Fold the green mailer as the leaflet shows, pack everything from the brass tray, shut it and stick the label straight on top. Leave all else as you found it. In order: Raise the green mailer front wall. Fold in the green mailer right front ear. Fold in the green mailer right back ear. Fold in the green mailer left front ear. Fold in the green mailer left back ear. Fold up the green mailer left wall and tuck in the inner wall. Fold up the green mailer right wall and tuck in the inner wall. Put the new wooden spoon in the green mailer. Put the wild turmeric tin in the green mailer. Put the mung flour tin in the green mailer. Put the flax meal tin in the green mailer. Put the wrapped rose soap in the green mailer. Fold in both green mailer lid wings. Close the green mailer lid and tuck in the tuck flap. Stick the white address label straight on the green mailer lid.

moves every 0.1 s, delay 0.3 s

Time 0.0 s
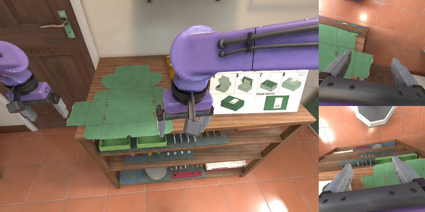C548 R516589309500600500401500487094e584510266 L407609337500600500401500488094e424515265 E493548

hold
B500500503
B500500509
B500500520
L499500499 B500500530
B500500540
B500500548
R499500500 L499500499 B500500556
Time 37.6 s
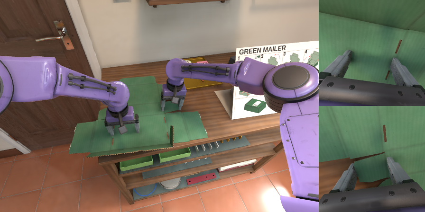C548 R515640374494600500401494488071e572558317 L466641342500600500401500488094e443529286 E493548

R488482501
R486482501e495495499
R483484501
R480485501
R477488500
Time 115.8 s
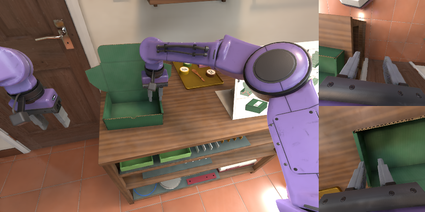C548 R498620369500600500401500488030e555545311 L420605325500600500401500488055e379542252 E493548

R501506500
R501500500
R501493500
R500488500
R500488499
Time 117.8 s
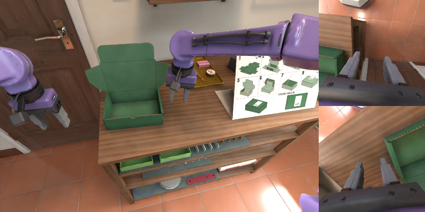C548 R522609356500600501401500517040e579529298 L419605325500600500401500488055e379542252 E493548

R554492479499516499500e537498466
R548493481499514499500
R540495485499512500500
R525497491499508499500
R512499496
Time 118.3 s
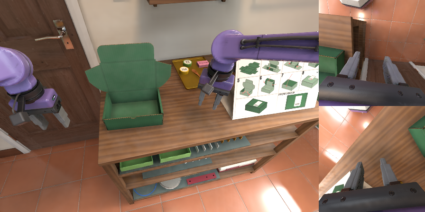C548 R545606347499600501408499539040e598526283 L419605325500600500401500488055e379543252 E493548

hold
hold
hold
hold
hold
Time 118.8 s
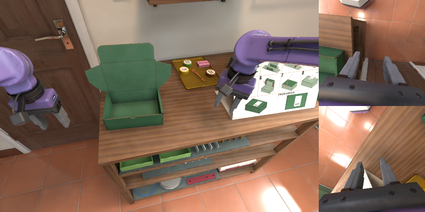C548 R558604342500600500414500551040e605526276 L419605325500600500401500488055e379543252 E493548

hold
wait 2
R501500500 B500500501
B500500505
B500500512
B500500519
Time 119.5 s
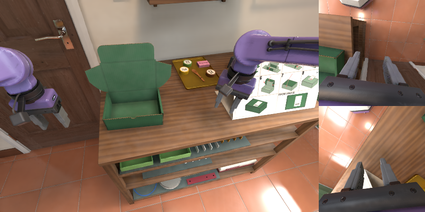C548 R558604342500600500414500551040e605526276 L419605325500600500401500488055e379543252 E493548

B500500524
R499500500 L499500499 B500500530
R499500500 B500500536
B500500541
B500500546
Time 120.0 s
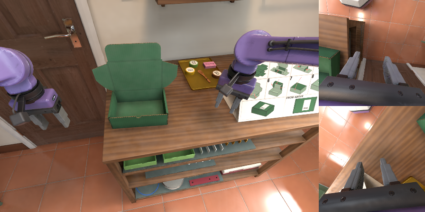C548 R559604342500600500414500551040e605526276 L419605325500600500401500488055e379543252 E493548

B500500552
R499500500 B500500557
B500500561
L499500499 B500500565
B500500570
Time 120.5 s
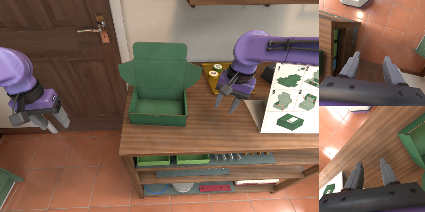C548 R558604342500600500414500551040e605526276 L419605325500600500401500488055e379543251 E493548

B500500574
B500500577
R500500500500499500500 B500500579
B500500582
B500500584
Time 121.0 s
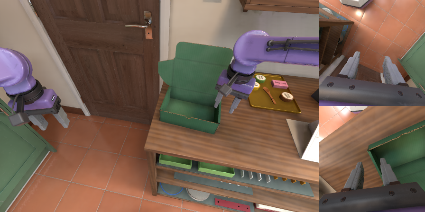C548 R558605342500600500414500551040e604526276 L419605325500600500401500488055e379543251 E493548

L500500500500499500500 B500500586
R499499499 B500500587
B500500588
L500500499 B500500588
R500500500 B500500588
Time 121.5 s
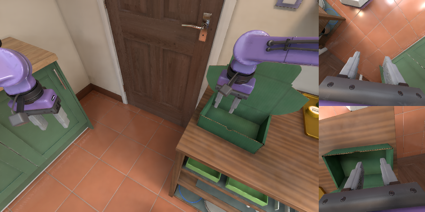C548 R558605343500600500414500551040e605526276 L419605325500600500401500488055e379543251 E493548

B500500588
B500500587
B500500586
B500500584
B500500582
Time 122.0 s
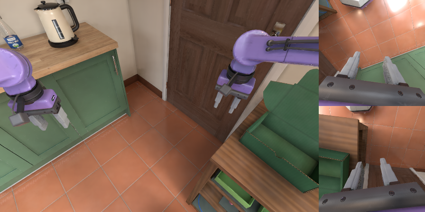C548 R558604342500600500414500551040e604526277 L419605325500600500401500487055e379543251 E493548

B500500579
B500500576
B500500572
B500500569
R501500499 B500500565
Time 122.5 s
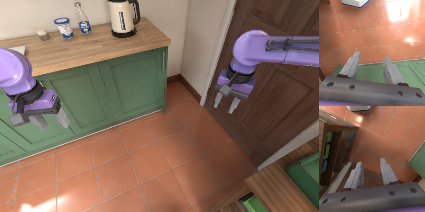C548 R558604343500600500414500551040e604526277 L419605325500600500401500487055e379543251 E493548

B500500560
B500500555
L501499500 B500500550
B500500546
B500500540
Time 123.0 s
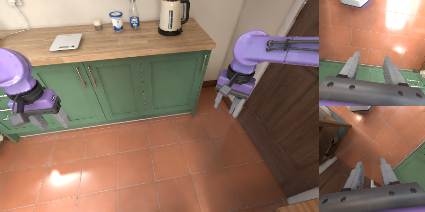C548 R558604342500600500414500551040e605526276 L419605325500600500401500487055e379543251 E493548

R501500500 L501500501 B500500534
L501500501500501500500 B500500528
B500500522
B500500516
R501500499500501500500 B500500510
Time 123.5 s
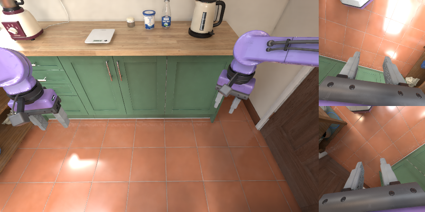C548 R558605342500600500414500551040e604526278 L419605325500600500401500487055e379543250 E493548

hold
hold
hold
B499500500
B494500501
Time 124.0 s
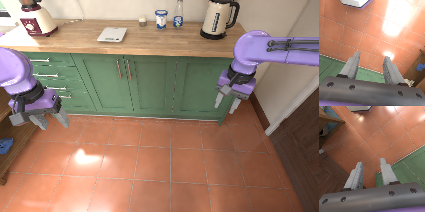C548 R559605342500600500414500551040e605526276 L419605325500600500401500488055e379543252 E493548

B485500501
B474500502
B464500503
B454500504
B446500504
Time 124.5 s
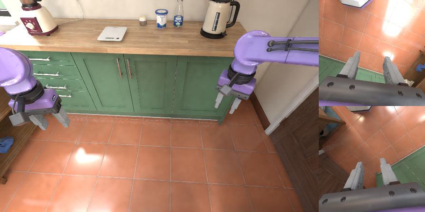C548 R559605342500600499414501551040e605526275 L419605325500600500401500488055e379542250 E493548

B439500505
B435500506
B432499506
B431499506
B432500505
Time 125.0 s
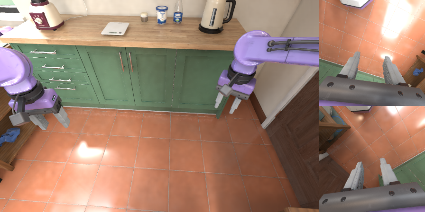C548 R559605342500600500414500551040e605526276 L419605325500600500401500488055e379542251 E493548

B435500504
B439500505
B446500506
B454500504
B463500504
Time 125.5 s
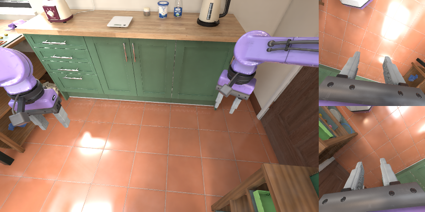C548 R559604342500600500414500551040e605526277 L419605325500600500401500488055e379543252 E493548

B473500502
B485500501
B495500499
B500500492
B501500482
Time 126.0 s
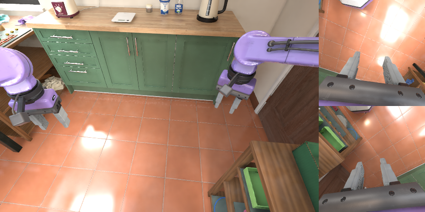C548 R559604342500600500414500551040e605526277 L419604325500600501401500488055e379543252 E493548

B500500471
R502499498 L502499499 B500500461
B500500452
L501500501 B500500443
R501501501 B500500436
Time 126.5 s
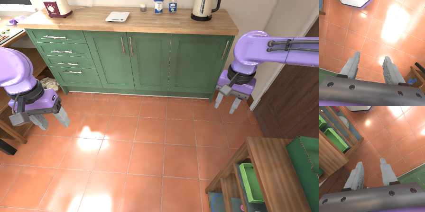C548 R559605342500600500414501551040e605526276 L419605325500600500401500488055e379543251 E493548

B500500430
L501499500 B500500425
R501500499 B500500421
L501500500 B500500418
B500500418
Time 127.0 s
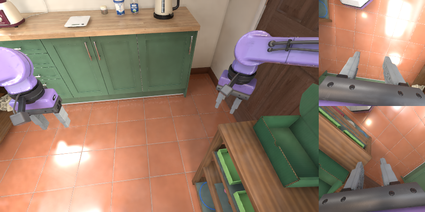C548 R559605342500600500414500551040e605526276 L420605325500600500401500488055e379542252 E493548

B500500418
B500500419
B500500422
B500500427
B500500433
